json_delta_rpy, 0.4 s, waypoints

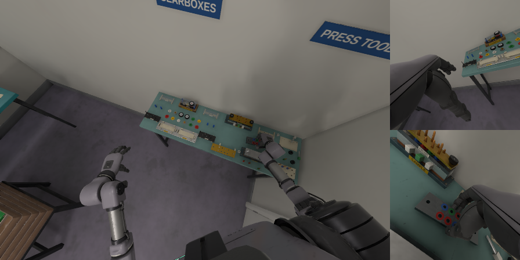R 305 -537 15, 0 0 -100, 82 -57 0, 44, tips 14 16 124, 23 75 125, 5 75 125, -12 41 58, -27 38 53. L 436 276 231, 21 -9 -97, -94 24 -23, 96, tips 15 12 123, 26 -105 124, 5 -106 125, -16 -106 122, -40 -102 103. Base. Camera 213 -19 933, 34 -12 -93, -35 -94 0

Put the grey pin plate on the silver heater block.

{"right": {"position": {"x": -6.1, "y": 3.2, "z": 60.8}, "rotation": {"roll": 0.0, "pitch": 0.0, "yaw": 11.8}, "grip": 0.30, "thumb": {"thumb_x": 3.9, "thumb_y": 36.4, "thumb_z": -10.5}, "index": {"index_x": -1.5, "index_y": -19.6, "index_z": -5.0}, "middle": {"middle_x": 0.0, "middle_y": -19.1, "middle_z": -7.0}, "ring": {"ring_x": -0.1, "ring_y": 1.4, "ring_z": -1.8}, "little": {"little_x": -0.1, "little_y": 1.5, "little_z": -2.0}}, "left": {"position": {"x": -0.2, "y": -0.5, "z": -0.2}}, "base": {"forward": 0.0, "left": 0.1, "turn_left": 0.0}}
